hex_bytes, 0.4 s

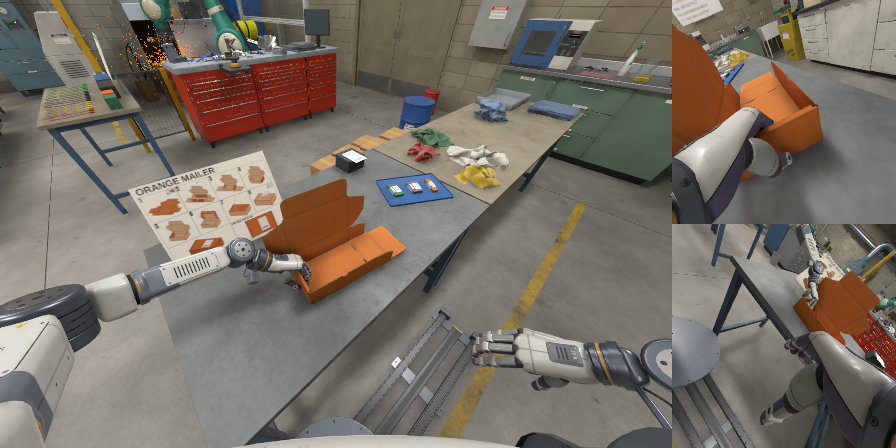R 349 536 113, -13 99 5, -92 -14 37, 96, tips 15 -12 123, 21 106 124, 4 106 125, -13 107 121, -28 103 103. L -108 637 366, 29 93 -21, -87 17 -46, 4, tips 15 -39 123, 21 -58 126, 4 -57 124, -12 -58 120, -28 -56 109. Base. Head -2 45. Camera 1459, 0 70 71, 100 0 0

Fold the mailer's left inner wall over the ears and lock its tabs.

80080080080080080000080080080080080080080080080080080080080080080087C7E582D7DC82B88FFFB80080080080080080080080080080080080080080080089C73E88F800800
